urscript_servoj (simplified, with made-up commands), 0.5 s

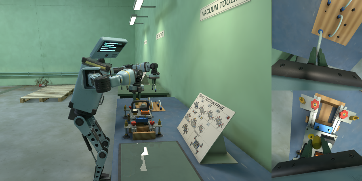R joints 110 78 -82 123 95 -97 107, 378 -374 177, -1 0 -100, 87 49 -1, 29. L joints 113 25 -85 61 -90 96 -46, 623 210 194, 1 -1 -100, -99 -13 -1, 7. Torso joints 461. Base. Camera 266 -1667 529, 8 98 -20, 100 -8 -1
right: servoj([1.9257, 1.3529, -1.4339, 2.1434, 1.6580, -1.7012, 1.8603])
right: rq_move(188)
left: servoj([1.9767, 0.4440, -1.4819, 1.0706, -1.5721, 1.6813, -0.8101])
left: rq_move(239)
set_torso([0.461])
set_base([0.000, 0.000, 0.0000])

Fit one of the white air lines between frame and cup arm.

right: servoj([1.8856, 1.4537, -1.4450, 2.2039, 1.6335, -1.6628, 1.8090])
right: rq_move(255)
left: servoj([1.9771, 0.4449, -1.4820, 1.0733, -1.5722, 1.6817, -0.8087])
left: rq_move(255)
set_base([0.000, 0.000, -0.0002])
